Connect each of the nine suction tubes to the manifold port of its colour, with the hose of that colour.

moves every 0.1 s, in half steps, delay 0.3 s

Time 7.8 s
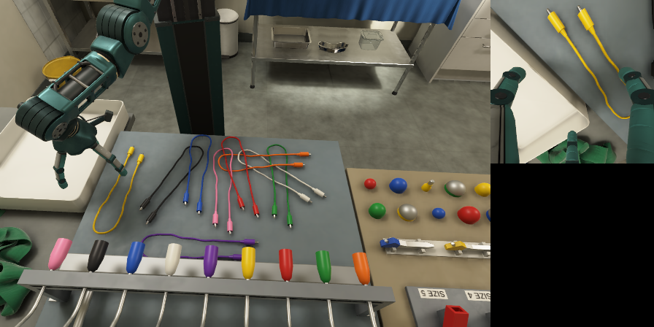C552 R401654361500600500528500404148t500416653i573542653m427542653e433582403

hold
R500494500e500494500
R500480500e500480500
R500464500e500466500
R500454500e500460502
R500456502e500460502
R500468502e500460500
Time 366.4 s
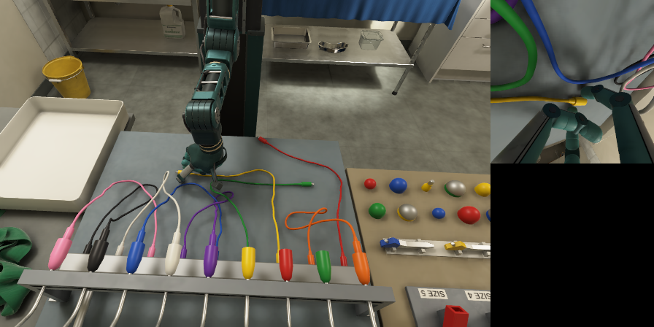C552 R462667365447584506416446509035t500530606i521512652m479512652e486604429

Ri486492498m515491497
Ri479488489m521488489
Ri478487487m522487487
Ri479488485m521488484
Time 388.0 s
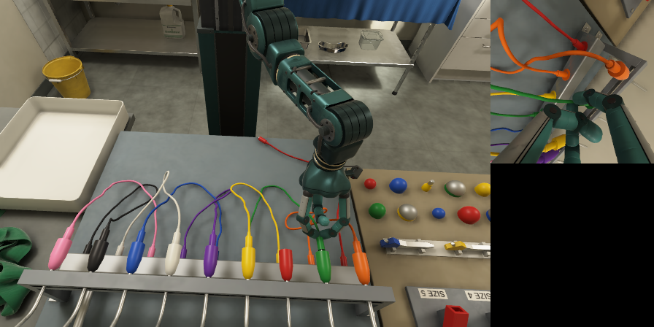C552 R540636307498579439499439421016t500529606i508505647m492505647e515575387

R497490462
R497490464494502499500
R497492486
R498496509
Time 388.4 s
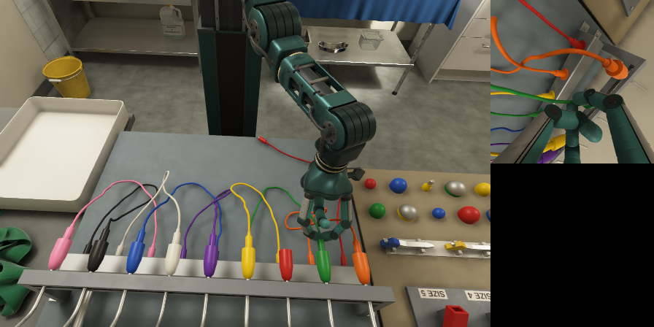C552 R540636305498580440498440420016t500529606i509505647m492505647e515572385

R499498506
R497498496
R497496494
hold
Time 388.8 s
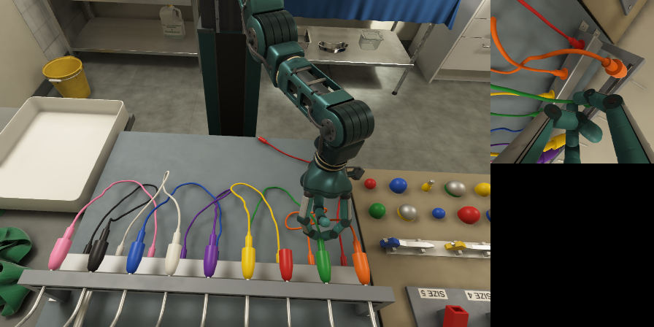C552 R540636306498579438497438421016t500529606i509505647m492505647e514576388

hold
hold
Ri496498496m503498497
Ri511506498m489506498
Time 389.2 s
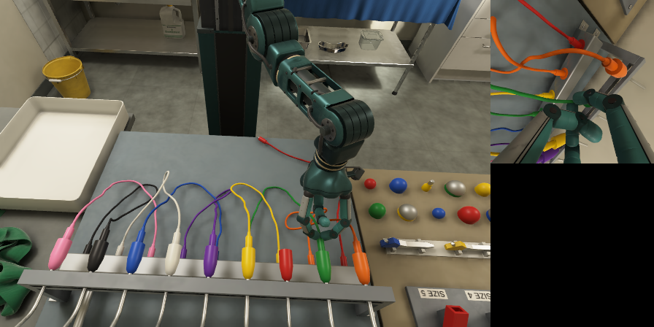C552 R540636306497579438497438421016t500529606i509505647m492505647e514576388

hold
R499498496i511506498m489506498
Ri513508500m489506502
Ri505503504m495503505
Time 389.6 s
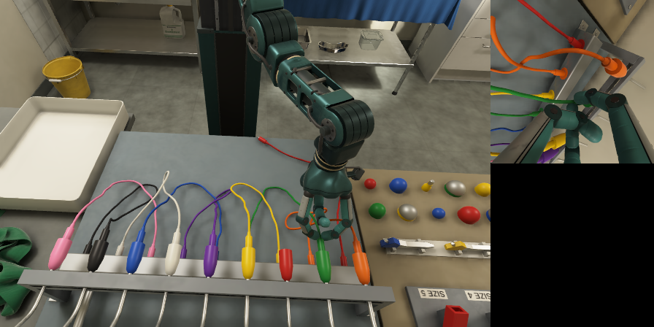C552 R540635305498578438497438422021t500529606i512507645m488507645e514576388

Ri499500505m500500505
Ri495497504m503498504
Ri497498504m502499503
hold
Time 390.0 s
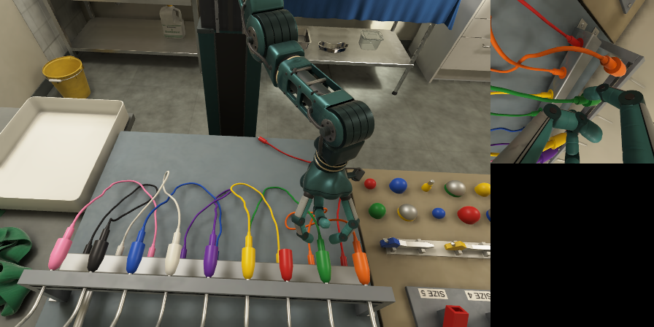C552 R540635305498578438497438422040t500529606i524514647m477513648e514576388

hold
hold
R497484527500512500500
R494470556502528500500
R491468575502546500500
